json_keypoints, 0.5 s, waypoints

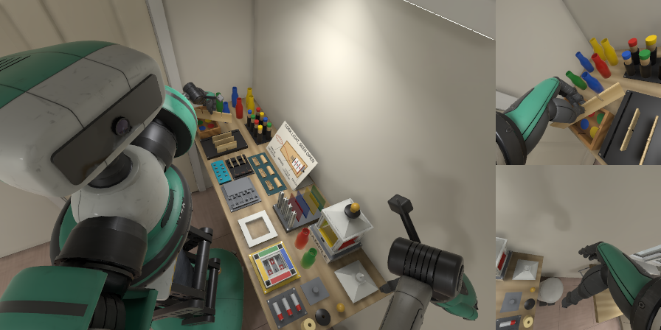R 577 -133 384, 0 0 -100, 100 0 0, 96, tips 15 -12 123, 21 106 124, 4 106 125, -13 107 122, -28 104 102. L 57 674 143, 2 9 -100, -18 -98 -10, 0, tips 15 -42 124, 24 -53 125, 6 -54 125, -10 -41 57, -21 -40 52. Base. Camera 254 -248 894, -1 62 -78, 100 3 1
{"right": {"points": [576.6, -132.7, 504.3, 518.5, -132.6, 384.4, 634.5, -132.6, 384.3], "thumb": [15.0, -12.0, 123.1], "index": [21.1, 105.7, 124.2], "middle": [3.9, 106.3, 125.3], "ring": [-12.5, 106.7, 121.6], "little": [-28.1, 104.4, 102.2]}, "left": {"points": [54.4, 662.3, 262.0, 55.0, 663.8, 141.6, 58.6, 683.4, 143.5], "thumb": [15.1, -42.4, 123.8], "index": [24.2, -53.4, 125.4], "middle": [6.2, -53.6, 125.1], "ring": [-9.8, -40.8, 57.4], "little": [-21.3, -40.3, 52.2]}, "base": [0.0, 0.0, 0.000]}

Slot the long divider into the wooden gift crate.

{"right": {"points": [576.9, -132.5, 504.2, 518.8, -132.5, 384.3, 634.8, -132.5, 384.2]}, "left": {"points": [27.2, 684.1, 258.3, 29.5, 687.8, 137.9, 39.7, 704.9, 140.3], "thumb": [23.5, -91.0, 88.2], "index": [16.9, -26.9, 110.6], "middle": [3.8, -27.8, 107.3], "ring": [-10.7, -42.4, 56.0], "little": [-21.4, -41.6, 51.0]}, "base": [0.0, -0.1, 0.000]}
